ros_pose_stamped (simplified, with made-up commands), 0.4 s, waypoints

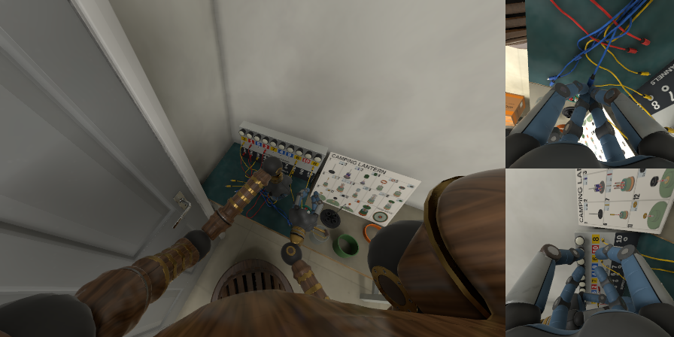R 415 -351 215, 81 -59 0, 42 57 -71, 36, tips 0 -28 179, 28 0 179, 0 28 179, -27 0 179. L 484 -246 122, -2 -28 -96, 84 52 -17, 0, tips 0 8 181, 17 0 181, 5 -6 182, -8 -2 183. Base. Head -10 54. Camera 105 -15 945, 57 -10 -81, -18 -98 0
right_pose: {position: {x: 0.4148, y: -0.3510, z: 0.2151}, orientation: {x: -0.053, y: 0.705, z: -0.461, w: 0.536}}
right_gripper: {position: 0.0356}
right_thumb: {thumb_x: 0.0000, thumb_y: -0.0277, thumb_z: 0.1789}
right_index: {index_x: 0.0279, index_y: -0.0003, index_z: 0.1787}
right_middle: {middle_x: 0.0000, middle_y: 0.0275, middle_z: 0.1789}
right_ring: {ring_x: -0.0274, ring_y: -0.0001, ring_z: 0.1786}
left_pose: {position: {x: 0.4845, y: -0.2459, z: 0.1215}, orientation: {x: 0.474, y: 0.869, z: -0.128, w: 0.059}}
left_gripper: {position: 0.0000}
left_thumb: {thumb_x: 0.0000, thumb_y: 0.0085, thumb_z: 0.1807}
left_index: {index_x: 0.0168, index_y: 0.0002, index_z: 0.1806}
left_middle: {middle_x: 0.0045, middle_y: -0.0056, middle_z: 0.1818}
left_ring: {ring_x: -0.0083, ring_y: -0.0022, ring_z: 0.1830}
base: {forward: 0.0000, left: 0.0000, turn_left: 0.000}
head: {pan: -0.183, tilt: 0.948}

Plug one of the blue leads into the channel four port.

right_pose: {position: {x: 0.4147, y: -0.3508, z: 0.2151}, orientation: {x: -0.053, y: 0.705, z: -0.461, w: 0.536}}
right_gripper: {position: 0.0355}
right_index: {index_x: 0.0281, index_y: -0.0003, index_z: 0.1787}
right_middle: {middle_x: 0.0000, middle_y: 0.0276, middle_z: 0.1789}
right_ring: {ring_x: -0.0268, ring_y: -0.0001, ring_z: 0.1786}
left_pose: {position: {x: 0.5127, y: -0.2492, z: 0.1641}, orientation: {x: 0.341, y: 0.923, z: -0.153, w: 0.095}}
left_thumb: {thumb_x: 0.0000, thumb_y: -0.0246, thumb_z: 0.1556}
left_index: {index_x: -0.0281, index_y: 0.0004, index_z: 0.1446}
left_middle: {middle_x: -0.0003, middle_y: 0.0438, middle_z: 0.1417}
left_ring: {ring_x: 0.0441, ring_y: -0.0003, ring_z: 0.1419}
head: {pan: -0.182, tilt: 0.947}
